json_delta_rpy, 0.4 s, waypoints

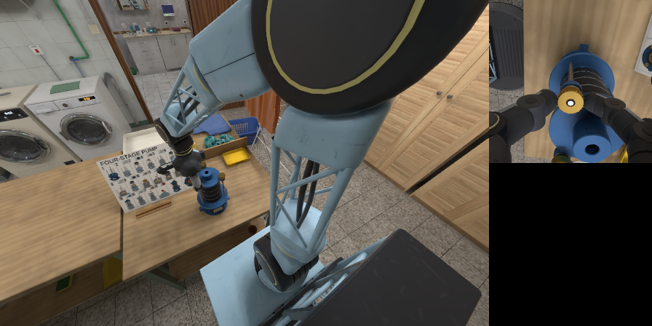R 460 130 1074, -1 0 -100, 100 -1 -1, 27, tips 0 -27 175, 30 94 176, 0 24 178, -30 95 177. Base. Camera 8 163 1631, 58 -35 -73, -51 -86 0

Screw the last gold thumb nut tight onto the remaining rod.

{"arm": {"position": {"x": 0.3, "y": -0.4, "z": 0.3}, "rotation": {"roll": 0.2, "pitch": 0.1, "yaw": 34.4}, "grip": 0.22, "thumb": {"thumb_x": 0.0, "thumb_y": -3.2, "thumb_z": 0.0}, "index": {"index_x": 0.0, "index_y": -0.2, "index_z": 0.1}, "middle": {"middle_x": 0.0, "middle_y": 2.1, "middle_z": -1.0}, "ring": {"ring_x": 0.0, "ring_y": -0.4, "ring_z": 0.2}}}
